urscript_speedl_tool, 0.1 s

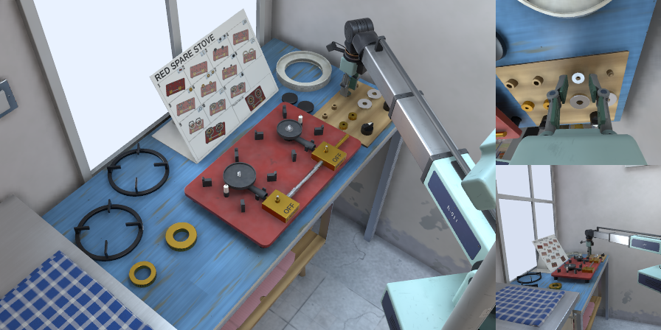R 332 1202 1387, 0 100 0, 69 0 72, 37. Base. Camera 1241, 0 75 66, 100 0 0

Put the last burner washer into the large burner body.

speedl(in_tool([0.000, 0.000, 0.000, 0.00, 0.00, 0.00]), a=5)
rq_move(157)
set_base([0.000, 0.000, 0.00])
